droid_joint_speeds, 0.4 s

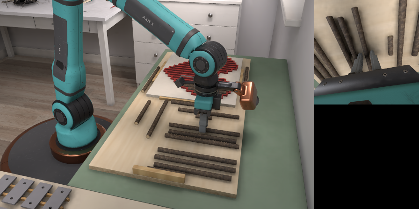R joints 38 6 111 0 62 -18, 552 -377 37, 0 0 -100, 34 94 0, 22. Camera 372 -1155 603, 4 85 -52, 100 -6 -2

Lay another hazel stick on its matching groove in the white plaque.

[0.00, 0.00, 0.00, 0.00, -0.01, 0.00, 0.80]
